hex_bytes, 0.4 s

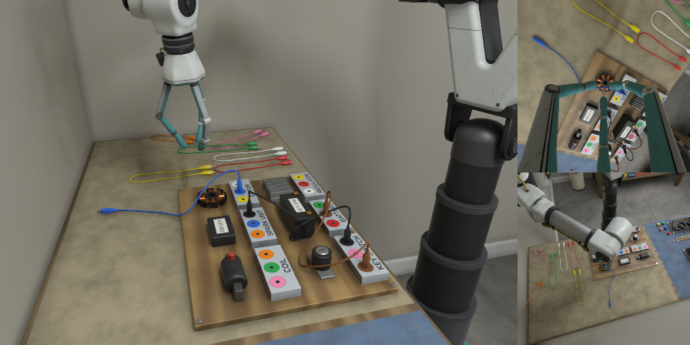R -142 323 804, 5 99 13, 98 -7 19, 29, tips 0 -22 200, 15 9 199, -19 11 200. Base. Camera 474, 0 44 90, 100 0 0

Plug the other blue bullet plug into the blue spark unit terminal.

8655937DF8C486A1DBD6A800800800800800800800800800800800800
